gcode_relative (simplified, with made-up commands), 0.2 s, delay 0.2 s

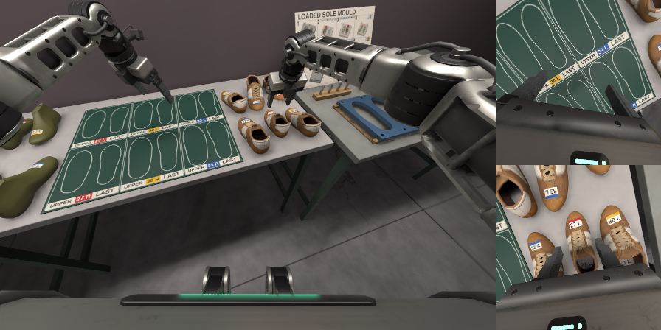R 669 -114 101, 33 7 -94, 23 -97 1, 62. L 633 306 154, 26 -13 -96, -43 -90 0, 110. Base. Head 0 53. Camera 115 0 447, 61 0 -80, 0 -100 0

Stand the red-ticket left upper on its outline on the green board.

T1 G91 G1 X0.0 Y0.2 Z-0.5 A0.0 B0.0 C0.2 S87.0
